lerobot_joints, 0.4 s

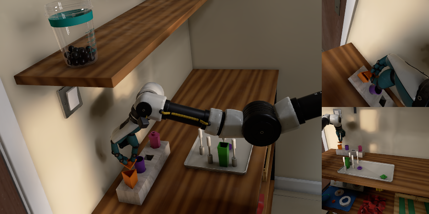R joints 65 -6 45 3 -74 -8, 723 -148 146, -3 1 -100, 97 22 -3, 8, tips 15 35 124, 24 57 125, 6 58 125, -10 43 56, -22 42 51. Torso joints 370. Base. Camera 330 637 758, 28 -84 -46, -96 -25 -14
{"j1.pos": 65.0, "j2.pos": -5.7, "j3.pos": 44.9, "j4.pos": 3.2, "j5.pos": -73.5, "j6.pos": -8.3, "grip.pos": 8, "thumb_x.pos": 14.5, "thumb_y.pos": 34.5, "thumb_z.pos": 123.8, "index_x.pos": 23.5, "index_y.pos": 57.3, "index_z.pos": 125.2, "middle_x.pos": 5.6, "middle_y.pos": 57.8, "middle_z.pos": 125.0, "ring_x.pos": -10.0, "ring_y.pos": 42.6, "ring_z.pos": 55.6, "little_x.pos": -21.8, "little_y.pos": 41.6, "little_z.pos": 50.9, "t1.pos": 370.5, "forward.pos": 0.0, "left.pos": 0.0, "turn_left.pos": 0.0}

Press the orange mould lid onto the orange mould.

{"j1.pos": 65.0, "j2.pos": -6.6, "j3.pos": 43.2, "j4.pos": 2.5, "j5.pos": -71.2, "j6.pos": -7.9, "grip.pos": 0, "thumb_x.pos": 15.1, "thumb_y.pos": 49.5, "thumb_z.pos": 118.9, "index_x.pos": 22.0, "index_y.pos": 49.5, "index_z.pos": 122.3, "middle_x.pos": 5.5, "middle_y.pos": 50.8, "middle_z.pos": 121.8, "ring_x.pos": -10.5, "ring_y.pos": 42.1, "ring_z.pos": 55.7, "little_x.pos": -21.3, "little_y.pos": 41.6, "little_z.pos": 50.9, "t1.pos": 370.5, "forward.pos": 0.0, "left.pos": 0.1, "turn_left.pos": 0.0}
